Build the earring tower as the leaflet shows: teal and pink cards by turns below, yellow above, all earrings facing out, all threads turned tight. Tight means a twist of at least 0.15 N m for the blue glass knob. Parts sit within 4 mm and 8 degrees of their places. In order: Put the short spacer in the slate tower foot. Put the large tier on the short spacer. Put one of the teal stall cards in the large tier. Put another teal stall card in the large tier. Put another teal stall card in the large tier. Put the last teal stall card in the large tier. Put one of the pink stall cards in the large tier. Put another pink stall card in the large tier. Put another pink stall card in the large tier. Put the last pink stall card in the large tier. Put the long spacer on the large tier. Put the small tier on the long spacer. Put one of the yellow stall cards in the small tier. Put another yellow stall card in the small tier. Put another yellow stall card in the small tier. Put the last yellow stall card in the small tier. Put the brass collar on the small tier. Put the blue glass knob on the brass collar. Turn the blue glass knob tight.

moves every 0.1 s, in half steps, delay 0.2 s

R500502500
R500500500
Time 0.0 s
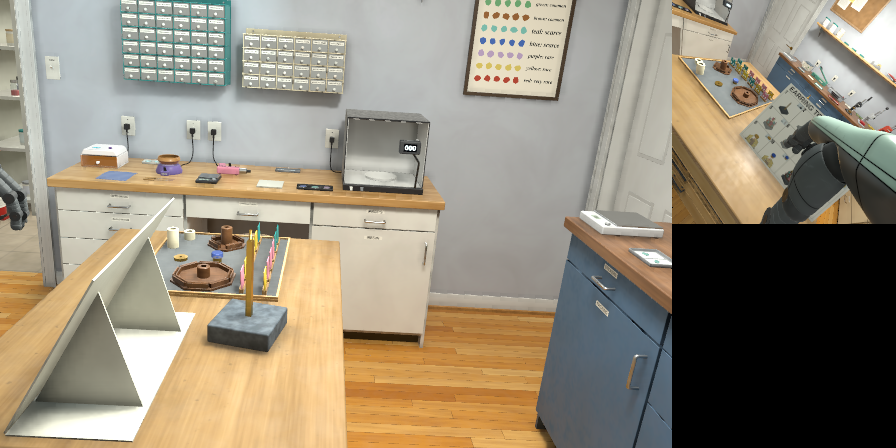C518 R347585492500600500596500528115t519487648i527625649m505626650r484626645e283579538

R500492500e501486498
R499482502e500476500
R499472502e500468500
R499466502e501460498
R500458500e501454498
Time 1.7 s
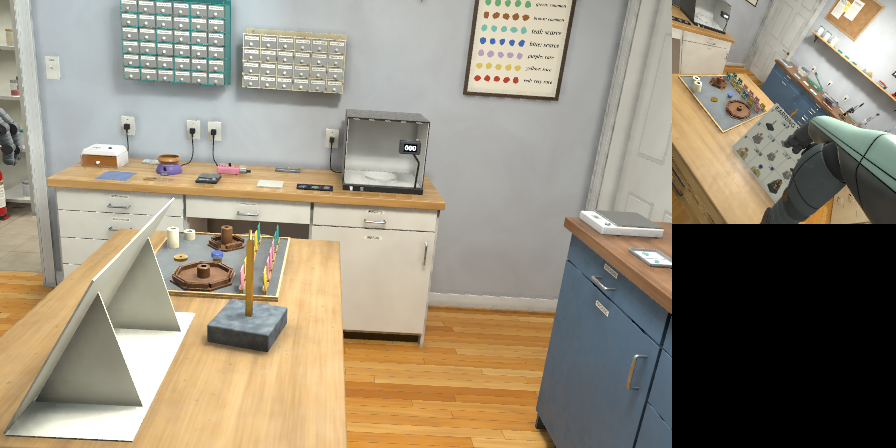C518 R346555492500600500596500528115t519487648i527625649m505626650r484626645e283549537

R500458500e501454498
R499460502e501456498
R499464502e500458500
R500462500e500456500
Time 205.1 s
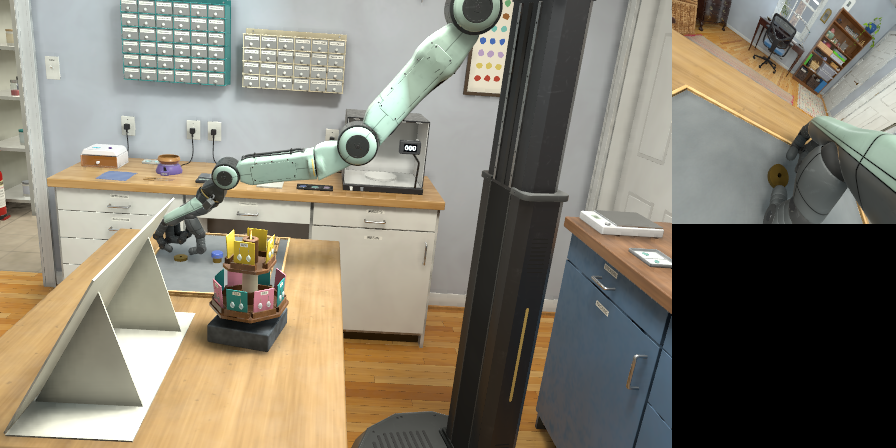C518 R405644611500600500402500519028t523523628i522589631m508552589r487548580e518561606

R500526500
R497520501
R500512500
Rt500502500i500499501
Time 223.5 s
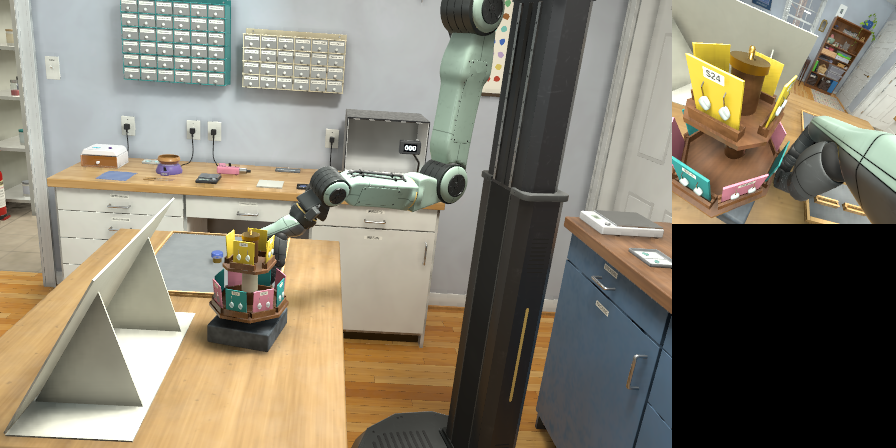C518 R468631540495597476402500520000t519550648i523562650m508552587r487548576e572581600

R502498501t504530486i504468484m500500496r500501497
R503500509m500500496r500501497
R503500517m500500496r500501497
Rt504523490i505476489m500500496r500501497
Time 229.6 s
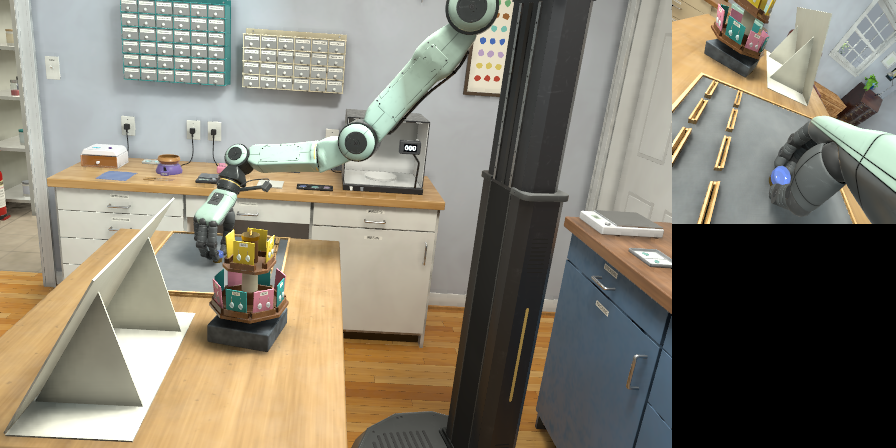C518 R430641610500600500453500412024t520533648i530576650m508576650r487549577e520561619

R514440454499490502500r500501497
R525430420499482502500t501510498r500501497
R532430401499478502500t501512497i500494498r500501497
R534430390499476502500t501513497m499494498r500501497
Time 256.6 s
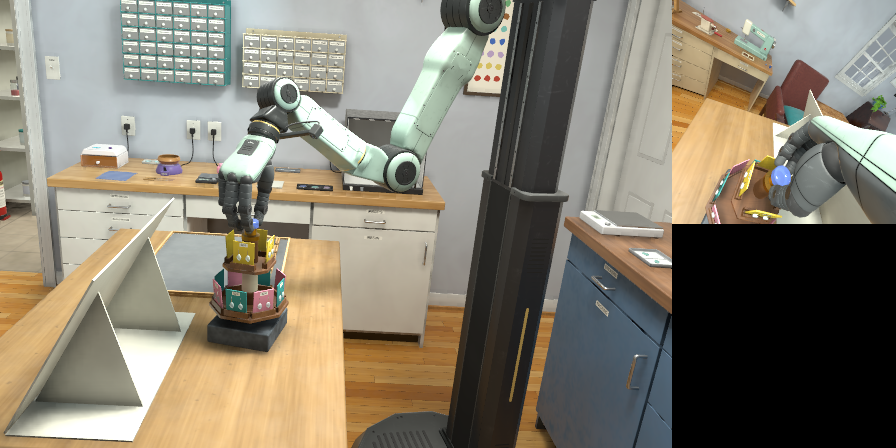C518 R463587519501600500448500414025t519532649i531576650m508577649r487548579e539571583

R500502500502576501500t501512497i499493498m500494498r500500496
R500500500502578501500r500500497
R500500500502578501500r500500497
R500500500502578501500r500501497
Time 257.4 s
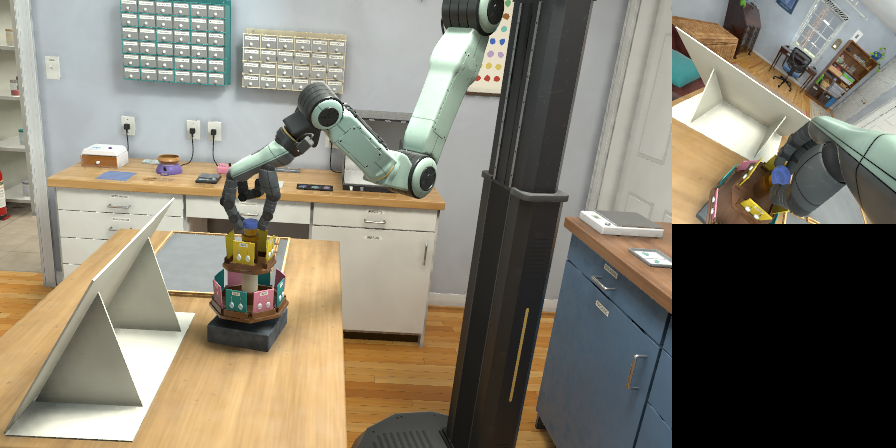C518 R463588519500600499401500510023t519533648i531575650m508576649r487549571e548572574

R500500500501508498500
Ri500501500m500501500
Rt501499500i500501500
Rt501497500i500504500m500503500
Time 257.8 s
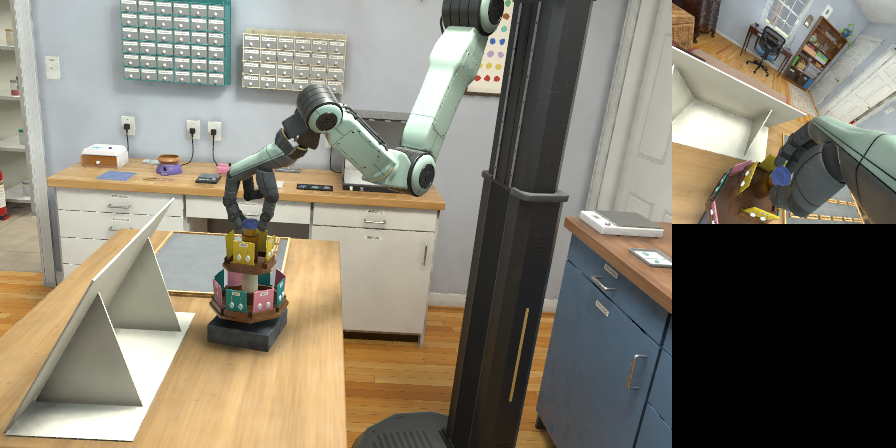C518 R463587519499600500407499535026t518531649i531576650m508577650r487548572e546569569

Rt501494500i500509500m500507500r500500503
Rt500496500i500507500r500500505
Rt500499500r500500506
Rt500501500m500501500
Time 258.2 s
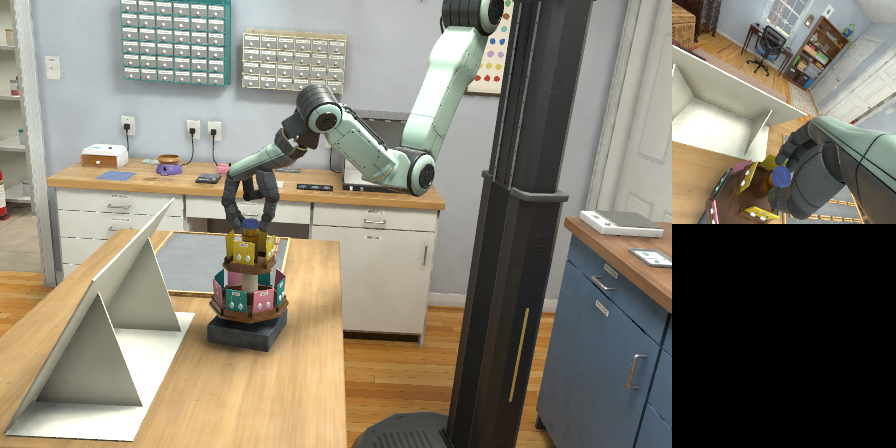C518 R464588519500600500406500535036t519527649i531583650m508582650r487548574e546569568

Ri500499500r500500503
hold
hold
R500500500500464500500
R500500500500430500500
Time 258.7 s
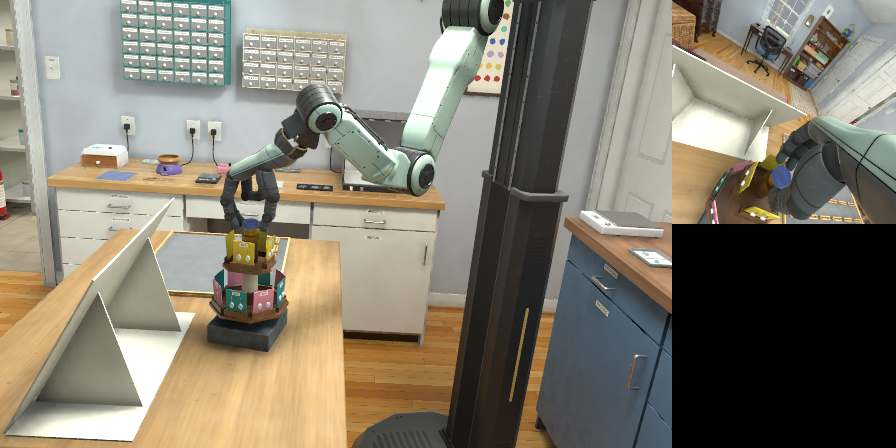C518 R463588519500600500406500535038t519527649i531584650m508584650r487548579e546569568

R501500503500420500500
R501500503500422500500
R501502503498424499500
R500502500498422499500
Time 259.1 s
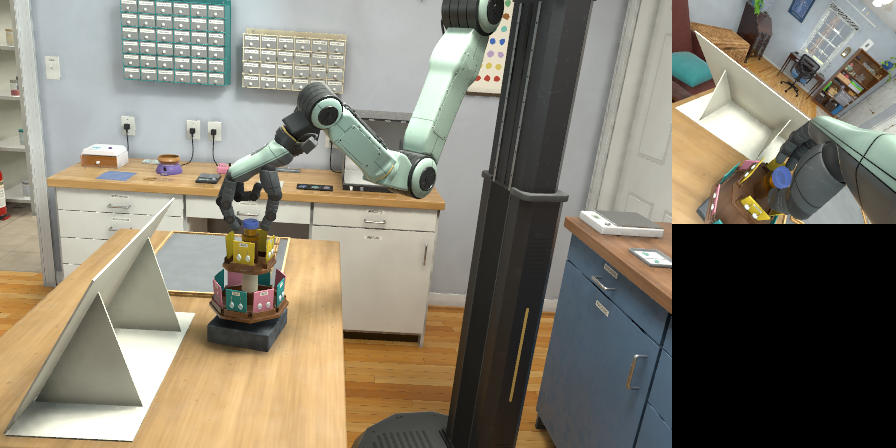C518 R463587519500600501400500494037t519527649i531584650m508584650r487548580e548572576

R498500499498424499500
R499500502498424499500
R501498503497424501500
R499498502498422499500
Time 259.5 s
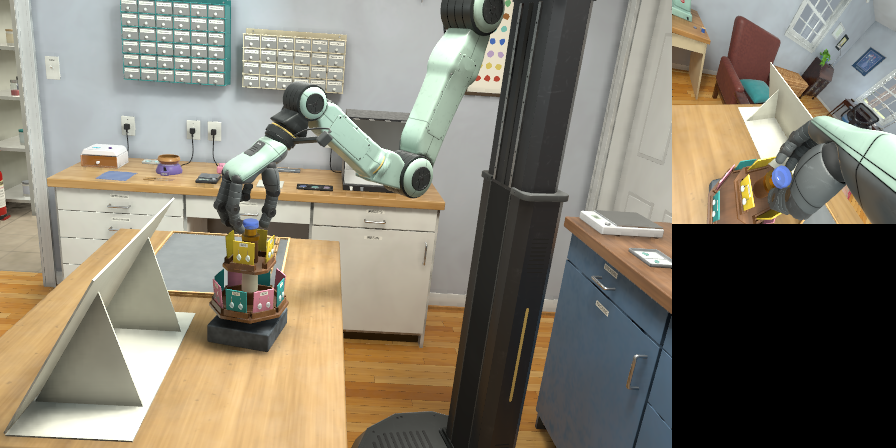C518 R464588518500600501421501439037t519527649i531584650m508584650r487548580e546573582

R499500502499420497500
R499500502498420499500t500503500i500496500m500497500
R500500500498416499500t500505500i500494500m500495500
R500498500499424497500i500493500m500495500
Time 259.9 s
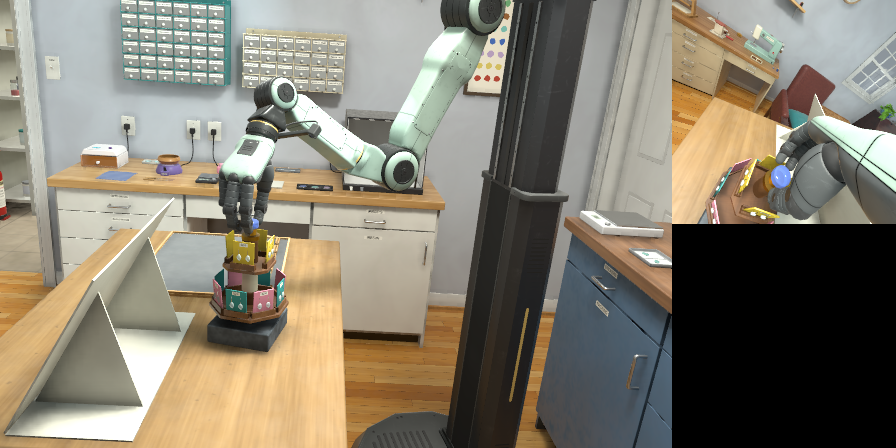C518 R464587519499600501462501408037t519527649i531584650m508584650r487548580e536570583

R499498502499458497500t500504500i500493500m500495500
R500500500500500500500t500504500i500493500m500495500
R502500501500544500500t500499500i499499499m500495500
R502500501500574500500m500495500
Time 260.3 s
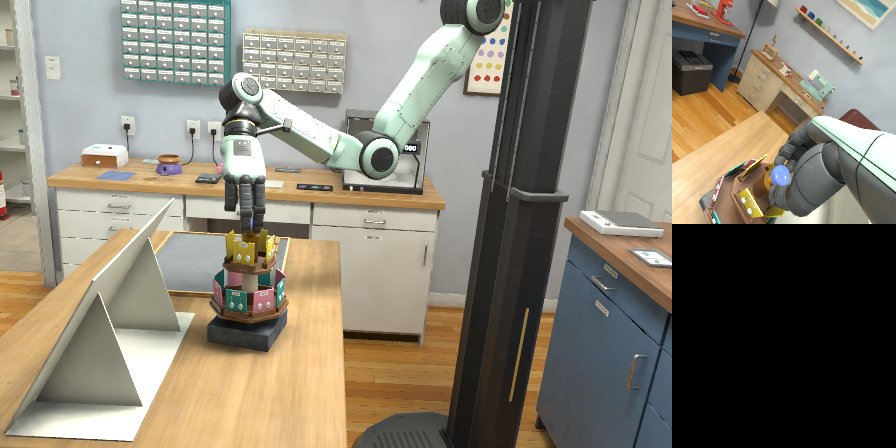C518 R463588519500600500519500402027t519532649i531577651m508579650r487548580e525563580

R502502501500584500500t501503500i499495499m500499500
R501502503500584500500t501509498i500492499m500498498r500500499
R501502503500582500500t501513497i499491498m500495497r500500496
R500502500501580503500t502513497m499494497
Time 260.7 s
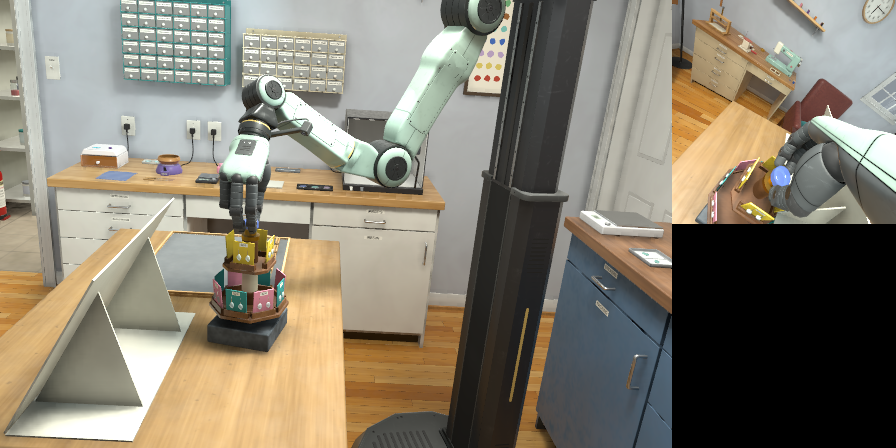C518 R464587518500600500472500404026t519531649i531576650m508576651r487548580e535569583

R500502500501576503500i498492498m499494498r500500496
R502502501502574501500r500500497
R500502500502576501500r500500497
R500502500502578501500r500501497
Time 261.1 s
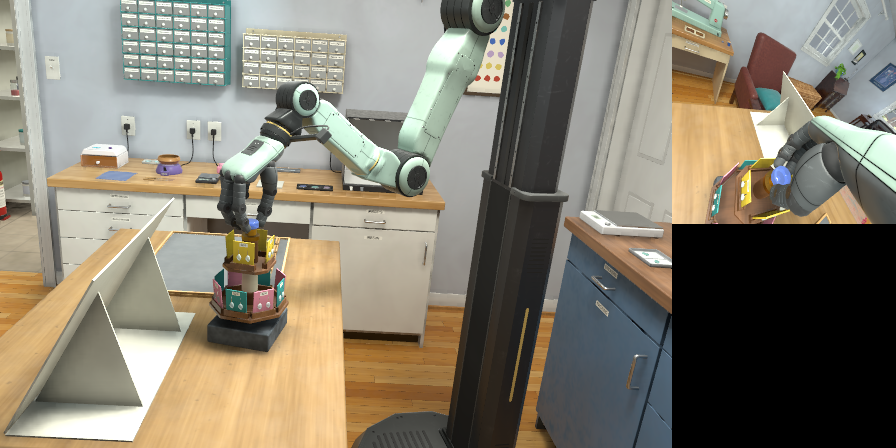C518 R463587519500600500422500438023t518533649i531574650m508576650r487548575e546573582

R502502501502578501500r500501497
R500502500502580501500
R500502500502578501500t502510498i499493498m500495498r500500498
R500500500502558501500t501504499i500497499m500498499r500500499
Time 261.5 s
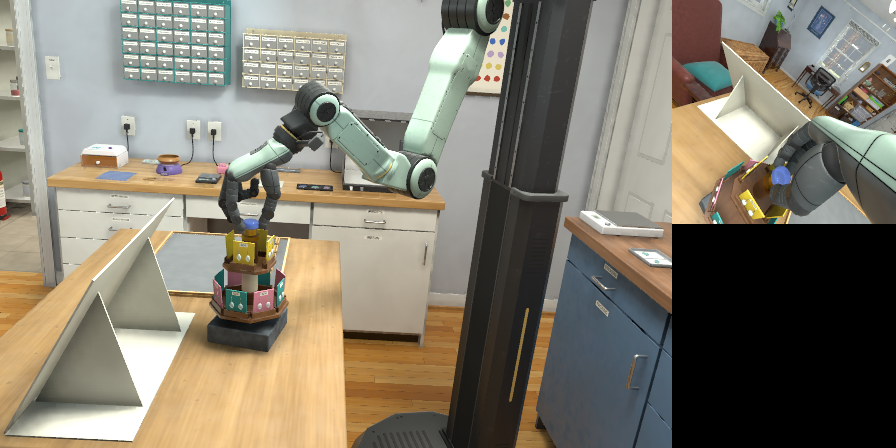C518 R463587519500600499400500492023t518533649i531574651m508575650r487549571e548573576

R500500500501530498500t501500500i500501500m500501500r500500501
R500500500501512498500t500499500
R502500501503502499500i500501500m500501500
R500502500500472500500t501499500i500501500m500501500
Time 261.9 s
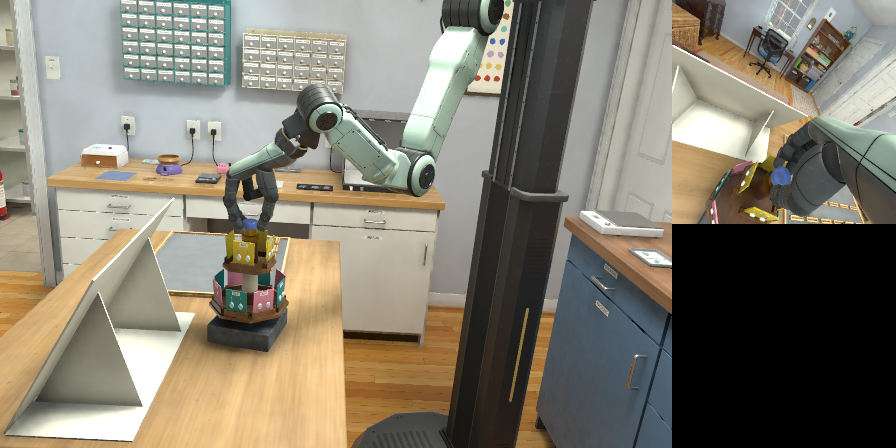C518 R463587519499600499406500534024t518532649i532574651m508576650r487549570e546569569

R501502498500436500500t501498500i499503500m500502500
R502500501500422500500t501494500i499507500m500506500r500500502
R501500503498422499500i500509500m500508500r500499505
R499500502498422499500t500498500i500506499m500506500r500499506
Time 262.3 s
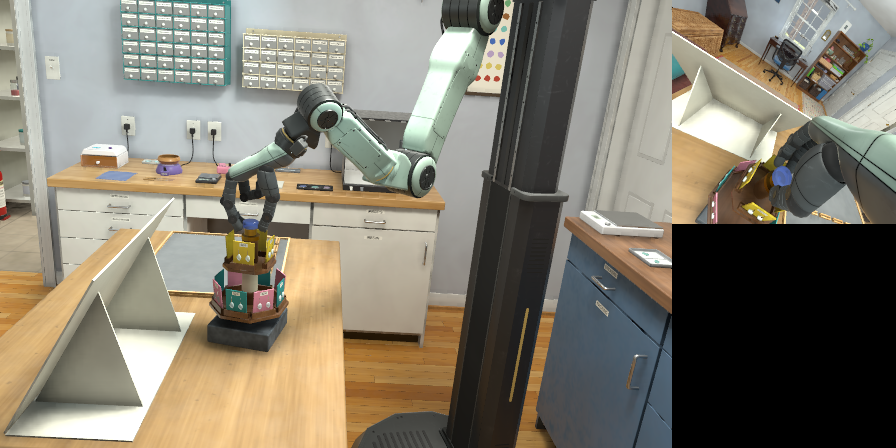C518 R463588518500600501401500513028t519530649i531577651m508578650r487549571e547571573

R500500500500422500500t500501500i500502499m500502500r500500505
R500500500497424501500m500499500r500500503
R499500502498424499500r500500502
R499498502498424499500t500501500
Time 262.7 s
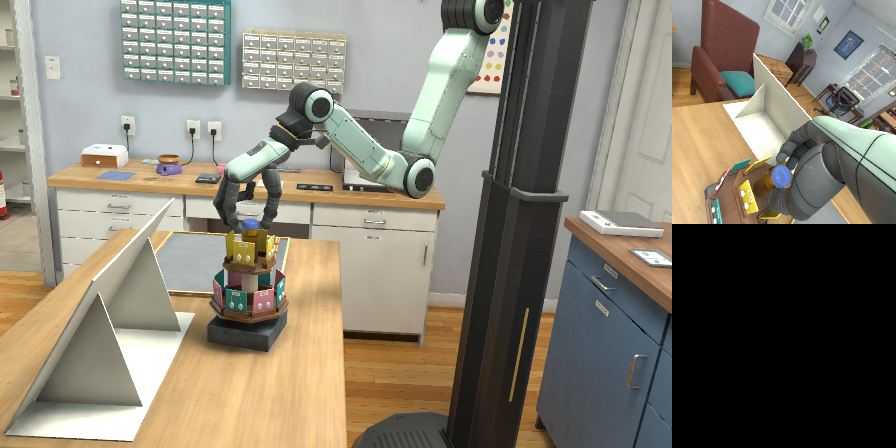C518 R464588519500600501408500461040t519526649i531585650m508585650r487548577e548574581

R499498502498422499500
R499500502498422499500
R498498499498420499500t500502500i500498500m500498500
R498498499499416497500t500505500i500496500m500495500
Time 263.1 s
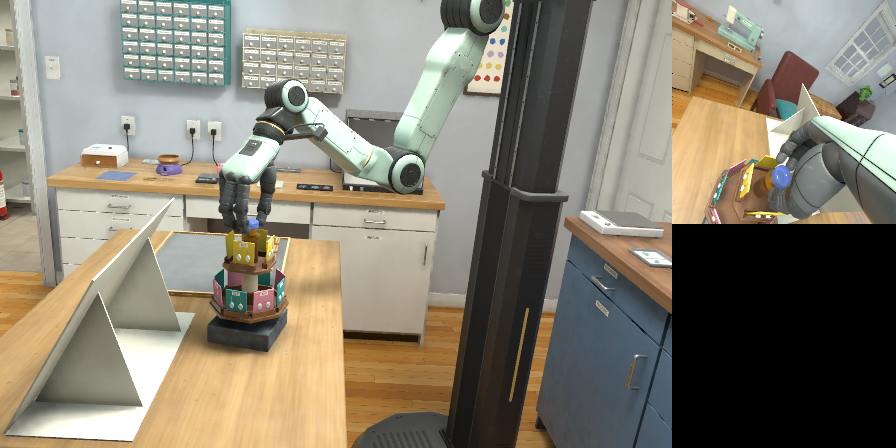C518 R464588519499600501452501412037t519528649i531584650m508584650r487548579e540572583

R499498502499420497500t500505500i500496500
R499498502498450499500t500505500i500495500m500495500
R500498500498490499500t500500499i500496500m500495500
R502500501501536498500t500499500i500495500m500495500
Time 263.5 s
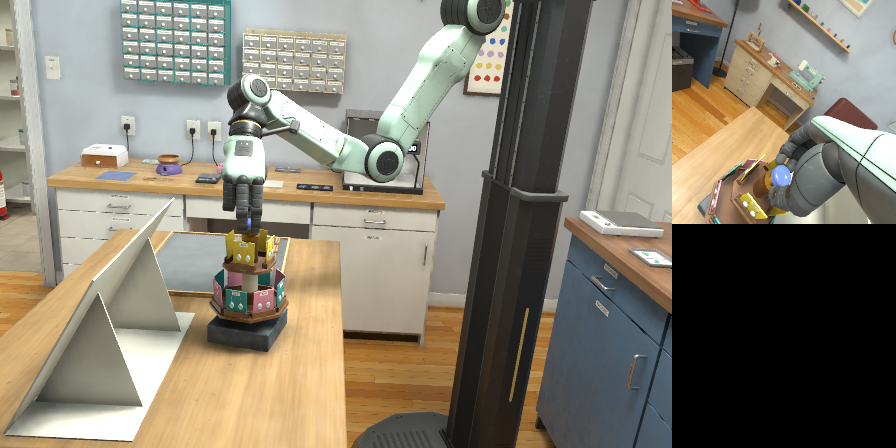C518 R463588519499600500512501401030t519532649i531581650m508580650r487548579e527564581

R503500499500572500500i500495500m500495500
R503500499500584500500t500503500i500499500m500499499
R501500503500584500500t501508498i499499499m500498498r500500498
R499502502499580502500t501512497i499498498m500495497r500500496
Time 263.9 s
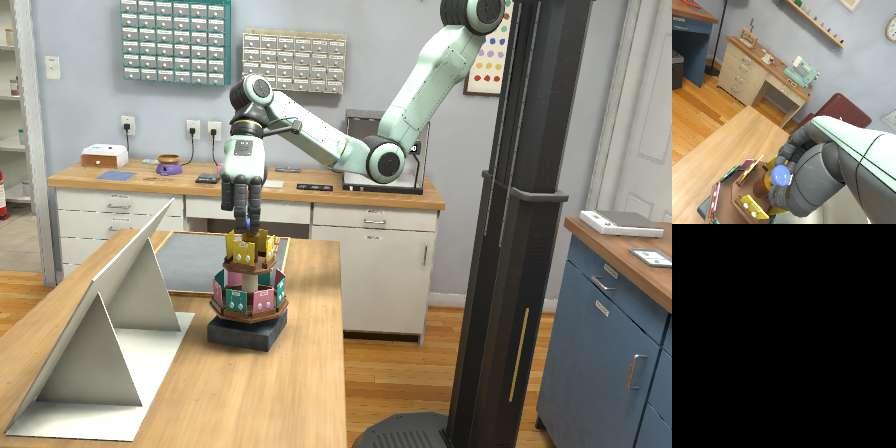C518 R463588518500600500491500400026t519531649i531576650m508576650r487548579e531567582

R499500502501578503500i499496498m500493497
R500500500502578501500t501510498i499495499m500493498r500500496
R498500499502576501500t500510498r500500497
R498498499501574503500r500500497
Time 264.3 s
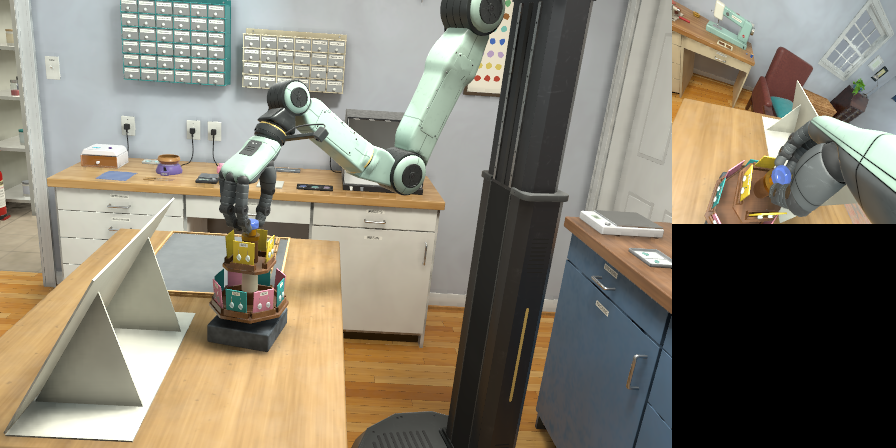C518 R464588519500600500434500425024t520534648i531577649m508576650r487548576e544573583

R500500500501574503500r500501497
R500500500500576500500
R500500500500578500500r500501497
R500500500502580501500i500496499m500494498r500501497
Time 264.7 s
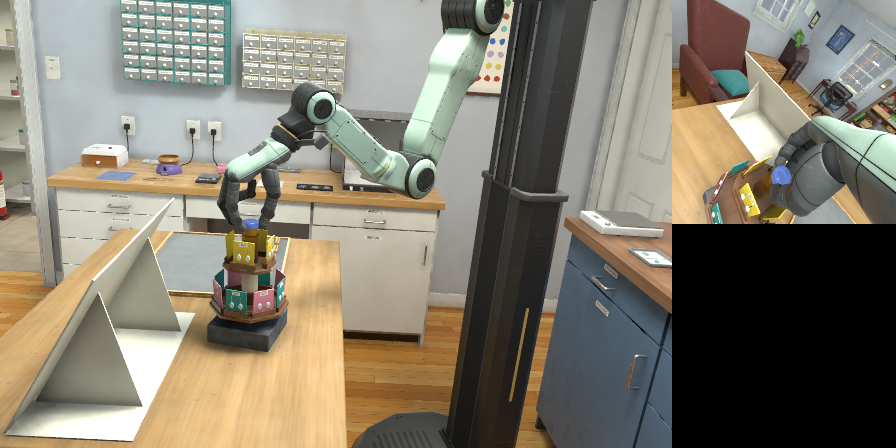C518 R464588519500600500403499474023t519533648i530576650m508576650r487549572e549574579

R500500500503562499500t500505499i500498500m500497499r500500499
R500500500503534499500t501500500i499500500m499500500r500499502
R500498500501514498500t500499500i500501500m500501500
Ri500501500
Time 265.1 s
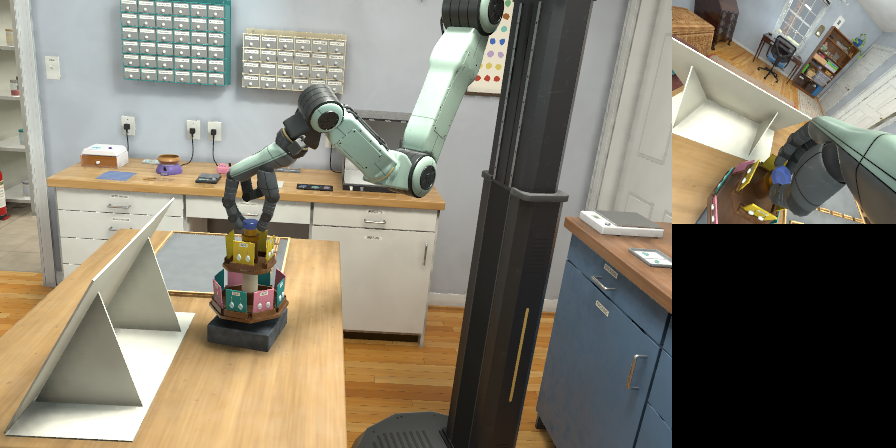C518 R463588519499600500404499530024t519533648i531576650m508576650r487550569e546570570

R500500500500500500500t500499500i500501500m500501500
Rt500499500i500502500m500502500
Rt500495500i500506500m500506500r500500501
Ri500506500m500506500r500500504
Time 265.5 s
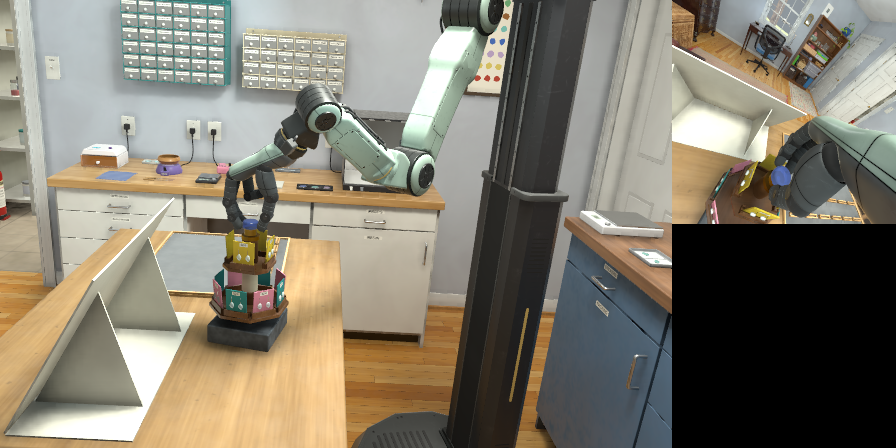C518 R463588519500600500407500536027t519531649i531577650m508578650r487549571e546569568

Rt500497500r500500506
Rt501500500r500500506
Rr500500504
Rt500501500
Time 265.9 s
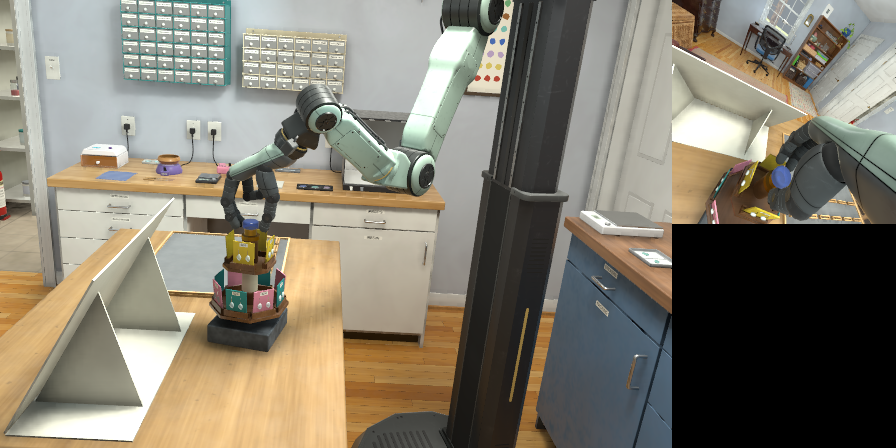C518 R463588519500600500407500536037t519527649i531583650m508584650r487549575e546569568

Rm500500499r500500501
Rr500500501
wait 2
R500500500500466500500
R500500500500430500500
R501500503500420500500
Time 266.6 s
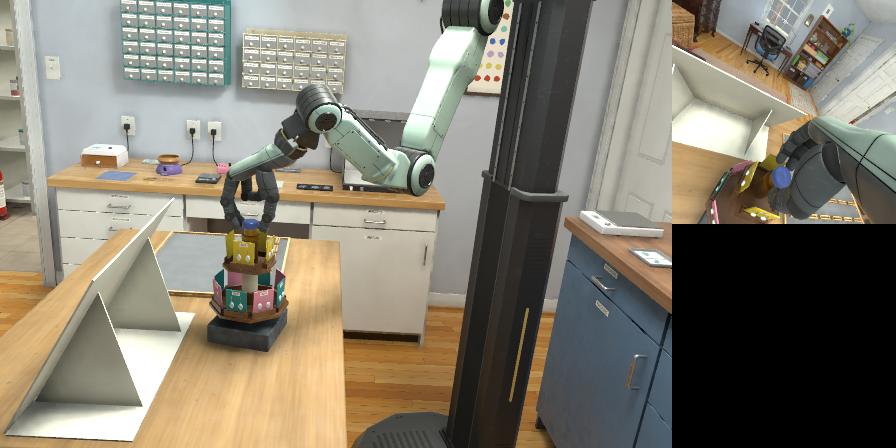C518 R463588519500600500407500536037t519528649i531584650m508584649r487549579e546569568

R501500503500422500500
R501502503498422499500
R499502502498422499500
R499500502498424499500
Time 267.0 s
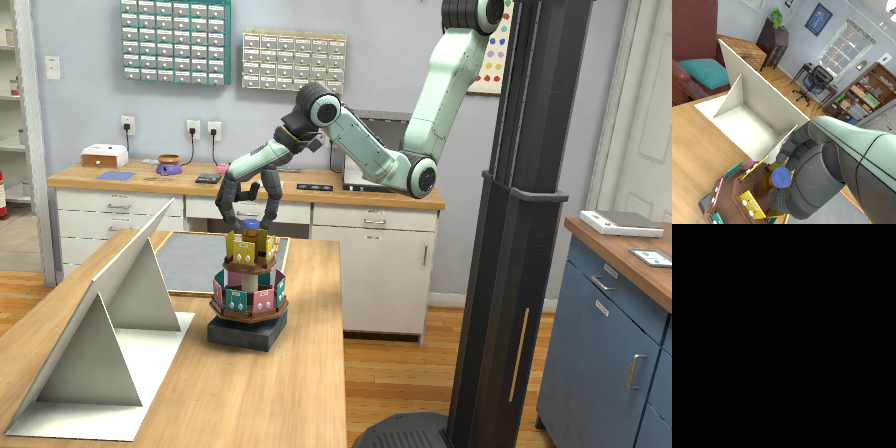C518 R464588519500600501402500480037t519528649i531584650m508584649r487549579e548573578

R500500500498426499500
R500498500497426501500
R499498502498424499500
R499500502498420499500
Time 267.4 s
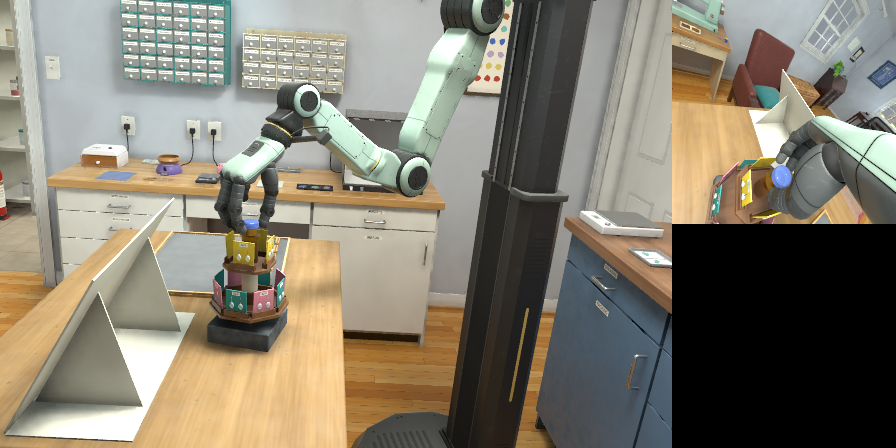C518 R464588519500600501430501429037t519528649i531584650m508584649r487549579e544573583

R499500502498418499500t500502500i500498500m500499500
R499500502499414497500t500505500i500495500m500496500
R500498500499416497500i500495500
R499498502498446499500t500504500i500495500m500496500
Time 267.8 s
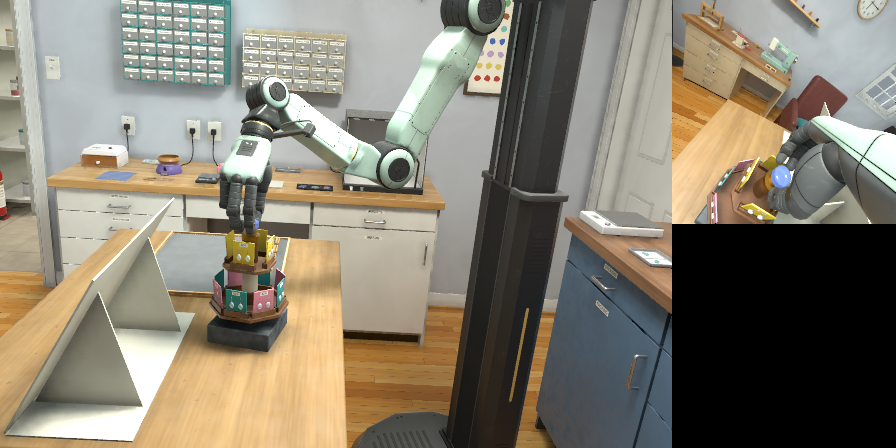C518 R464588519499600500483500401036t519528649i531583650m508584649r487549580e534568582

R500498500500484500500t500499500i500495500m500496500
R503500499501532498500i500498500m500496500
R502500501500570500500i500500499m500496501
R502500501500584500500i500501500m500496501
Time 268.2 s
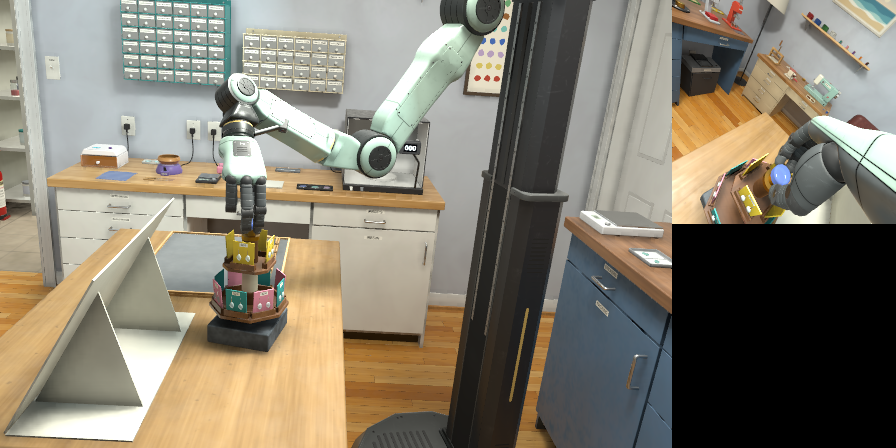C518 R463588519499600500523500403027t520532649i531578650m508579649r487549580e524562580

R502500501500584500500t500503500i500498500m500500499
R499502502499580502500t501507499i499495500m500498498r500500498
R499502502501578503500t501511497i499493498m500495497r500500496
R500500500502578501500t501511497
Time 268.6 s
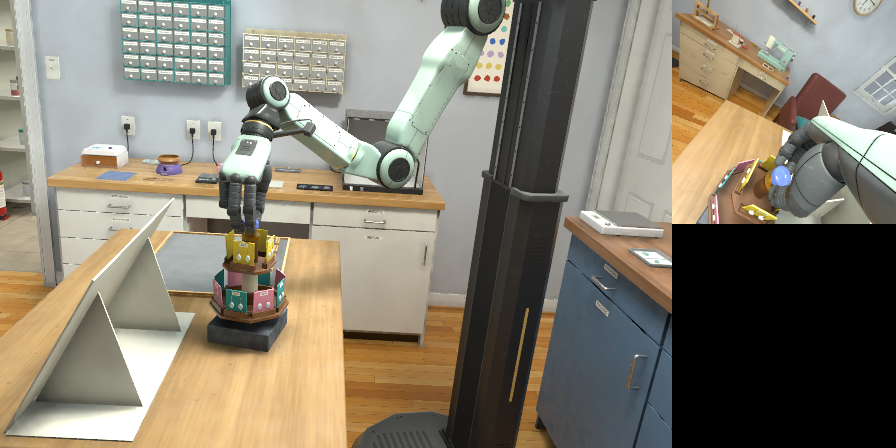C518 R464587519500600500473500404027t519531649i531578650m508577651r487549580e537570583

R500500500502576501500t501511497i499493498m500494498r500500497
R500500500501574503500t501511498r500500497
R500500500501576503500r500500497
R500500500502578501500m500495499r500500497
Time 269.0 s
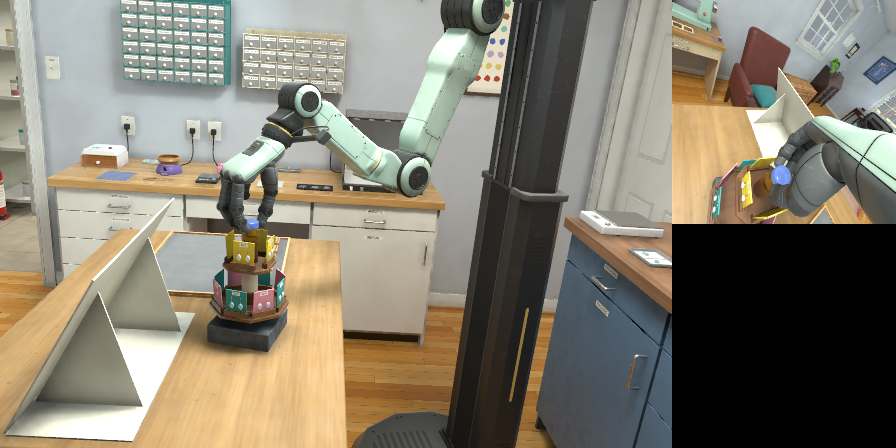C518 R464588519501600500418500443023t519533648i531576650m508576649r487549575e546574582

R500500500503578499500r500501497
R500500500503578499500
R500500500502576501500t501509498i499495498m500496498r500500498
R500500500500554500500t501503499i500498499m500499499r500499500
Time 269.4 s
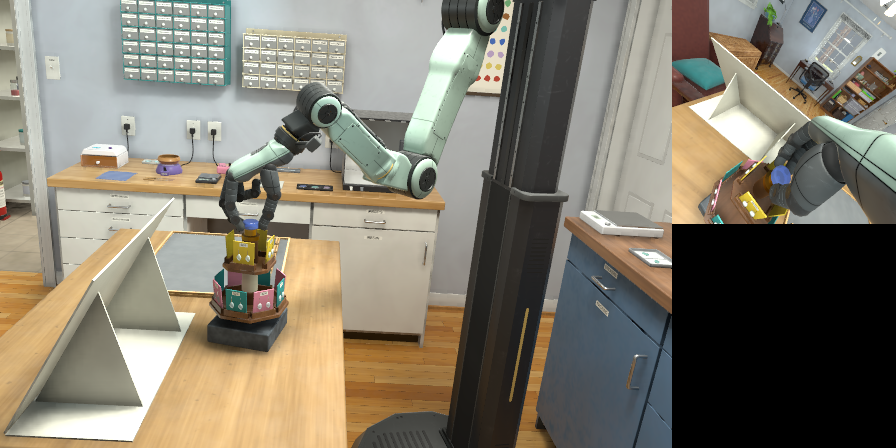C518 R464588519500600500400500499023t519533648i531575650m508576650r487549571e548572575

R500500500501528498500t501500500i500501500m500501500r500499502
Rt501500500r500500502
R500500500501498498500t500499500i500501500m500501500
R500500500500468500500i500501500m500501500
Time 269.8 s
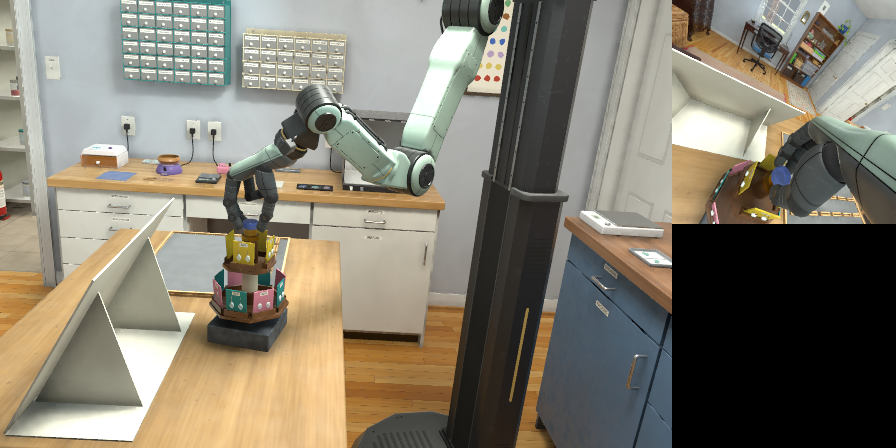C518 R463588519499600500408500540025t519532648i531576650m508576650r487549571e545569568

R501502498500434500500t500498500i500503500m500503500
R502500501500420500500t501494500i500508500m500508500r500500502
R501500503500420500500t501496500i500507500m500508500r500499505
R499500502500424500500t500499500i500504500m500504500r500499506
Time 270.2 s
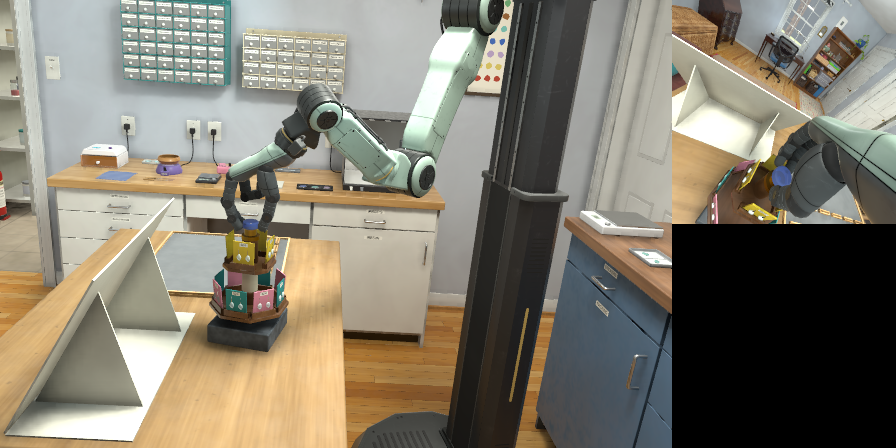C518 R463588518500600500401500516028t519531649i531578650m508579650r487549572e547571572

R500500500498424499500t500501500
R498500499498422499500m500499500r500500503
R499500502498422499500
R499500502497424501500
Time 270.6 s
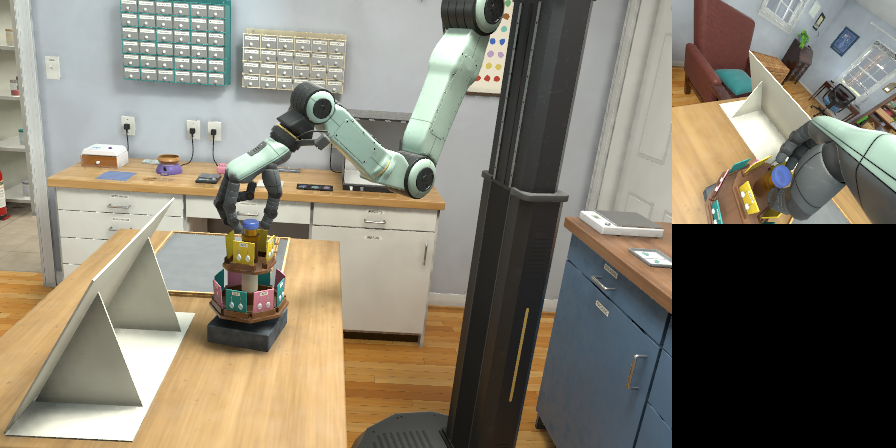C518 R464588519500600501409500458038t519527649i531584650m508585650r487548578e548574580

R499498502498422499500
R500498500498422499500
R498500499498420499500i500499500m500499500
R500500500499416497500t500504500i500496500m500496500
